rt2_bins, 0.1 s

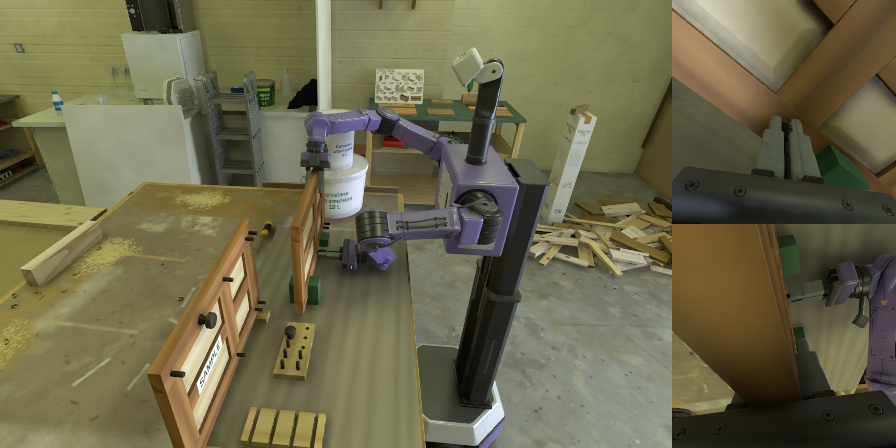R 553 12 284, 1 38 -92, -100 0 -1, 28. L 524 72 70, 100 1 1, 0 -87 50, 9. Base. Camera 358 1207 866, 9 -86 -51, -99 -10 0

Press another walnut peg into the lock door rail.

0 128 128 128 128 128 128 206 124 128 128 128 128 128 255 128 128 128
